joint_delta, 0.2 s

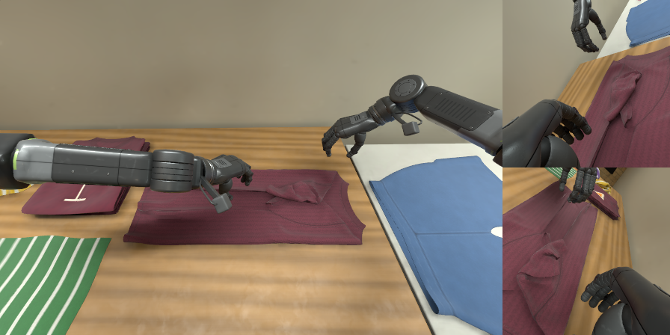R joints 91 48 -96 67 127 -69 -72, 550 -274 926, 0 0 -100, 15 99 0, 45, tips 15 16 125, 21 77 125, 4 77 125, -12 77 122, -27 79 110. L joints 96 42 -107 126 42 -47 62, 417 35 922, 12 -11 -99, -73 67 -16, 45, tips 15 -16 124, 21 -77 125, 4 -77 125, -13 -78 121, -27 -79 109. Torso joints 284. Base. Head 0 46. Camera 96 -1 1372, 66 0 -75, 0 -100 0

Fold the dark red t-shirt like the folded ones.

R492501499500500507494499t500499499m500499500r500500500l500500500 L507422499467546523457499t500500500i500499500m499500500r499500501l500500500 T501 B500500500
